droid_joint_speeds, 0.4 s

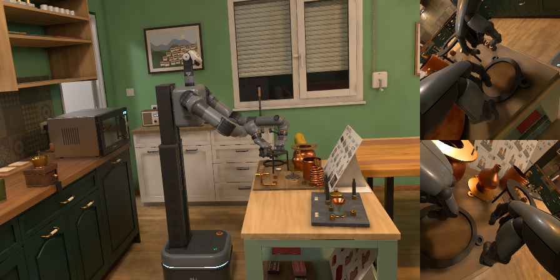R joints 50 39 -81 108 26 -100 128, 511 -96 845, 0 0 -100, 69 -72 0, 23, tips 17 19 108, 26 74 109, 6 44 75, -13 40 67. L joints 44 12 -29 62 67 -83 -73, 589 18 826, 0 0 -100, 23 97 0, 16, tips 17 -24 108, 26 -68 109, 6 -44 75, -13 -40 67. Torso joints 699. Base. Camera 541 -2477 1464, -15 97 -20, 99 14 -8

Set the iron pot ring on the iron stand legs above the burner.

[-0.03, -0.04, -0.05, -0.10, -0.05, 0.07, 0.02, 0.76, 0.000, 0.000, 0.000, 0.000, 0.000, 0.000, 0.000, 0.000, 0.000, 0.000, 0.000, 0.000, 0.00, 0.00, 0.00, 0.00, 0.00, 0.00, 0.00, 0.84, 0.000, 0.000, 0.000, 0.000, 0.000, 0.000, 0.000, 0.000, 0.000, 0.000, 0.000, 0.000, -0.001, 0.000, 0.000, 0.000]
